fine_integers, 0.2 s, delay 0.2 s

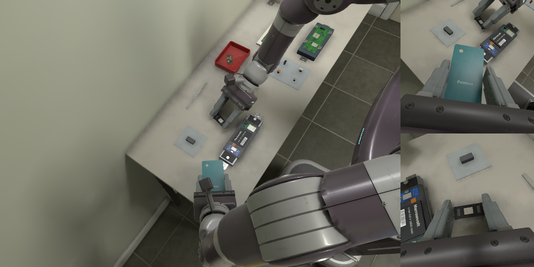R 492 84 21, 24 73 -64, 95 -31 0, 49. L 396 285 98, 43 -63 -64, -83 -56 -1, 57. Base. Camera 282 444 836, 27 -32 -91, -85 -53 -6
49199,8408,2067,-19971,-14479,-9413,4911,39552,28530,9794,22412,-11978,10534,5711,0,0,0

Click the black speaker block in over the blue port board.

48672,8761,4214,-19910,-14546,-9380,3910,39547,28526,9796,22410,-11975,10536,4711,-15,9,-1
